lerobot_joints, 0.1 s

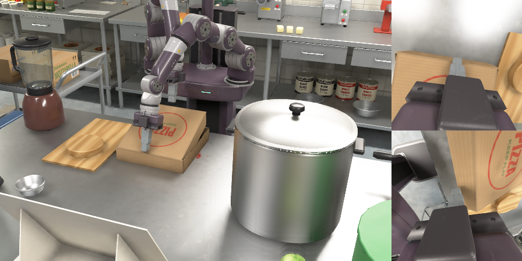R joints -42 0 16 134 -20 22 -29, 281 -31 1004, 19 -1 -98, 98 -2 19, 0. L joints -24 49 6 79 -14 29 34, 578 -10 936, 32 -1 -95, -2 -100 0, 0. Torso joints 720. Base. Camera 1785 613 1681, -84 -30 -45, -34 94 1
{"right_j1.pos": -41.7, "right_j2.pos": 0.5, "right_j3.pos": 16.3, "right_j4.pos": 134.5, "right_j5.pos": -20.2, "right_j6.pos": 22.1, "right_j7.pos": -28.8, "right_grip.pos": 0, "left_j1.pos": -23.6, "left_j2.pos": 49.0, "left_j3.pos": 5.9, "left_j4.pos": 79.2, "left_j5.pos": -13.9, "left_j6.pos": 29.3, "left_j7.pos": 33.9, "left_grip.pos": 0, "t1.pos": 720.2, "forward.pos": 0.0, "left.pos": 0.0, "turn_left.pos": 0.0}

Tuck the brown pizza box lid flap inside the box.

{"right_j1.pos": -39.8, "right_j2.pos": 3.1, "right_j3.pos": 17.4, "right_j4.pos": 132.2, "right_j5.pos": -22.4, "right_j6.pos": 20.5, "right_j7.pos": -28.5, "right_grip.pos": 0, "left_j1.pos": -23.6, "left_j2.pos": 49.7, "left_j3.pos": 6.1, "left_j4.pos": 79.0, "left_j5.pos": -13.7, "left_j6.pos": 29.3, "left_j7.pos": 33.8, "left_grip.pos": 0, "t1.pos": 719.9, "forward.pos": -0.1, "left.pos": 0.0, "turn_left.pos": 0.0}
